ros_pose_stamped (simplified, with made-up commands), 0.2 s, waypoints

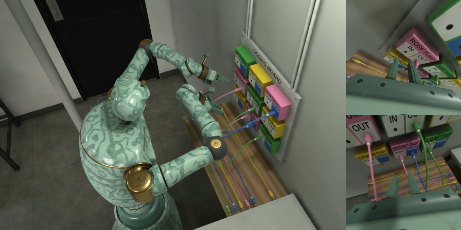R 509 70 314, 71 -11 -70, -6 -99 9, 24. L 592 203 363, 81 -13 -56, 18 -87 46, 25. Camera 156 -826 1423, 9 65 -76, 96 -27 -11
right_pose: {position: {x: 0.5091, y: 0.0703, z: 0.3139}, orientation: {x: 0.922, y: -0.012, z: 0.385, w: 0.052}}
right_gripper: {position: 0.0241}
left_pose: {position: {x: 0.5924, y: 0.2029, z: 0.3632}, orientation: {x: 0.864, y: 0.188, z: 0.434, w: 0.171}}
left_gripper: {position: 0.0245}

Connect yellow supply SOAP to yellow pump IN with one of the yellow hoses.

right_pose: {position: {x: 0.4564, y: 0.0608, z: 0.3339}, orientation: {x: 0.931, y: -0.061, z: 0.357, w: 0.045}}
left_pose: {position: {x: 0.5933, y: 0.2271, z: 0.3489}, orientation: {x: 0.865, y: 0.223, z: 0.428, w: 0.138}}
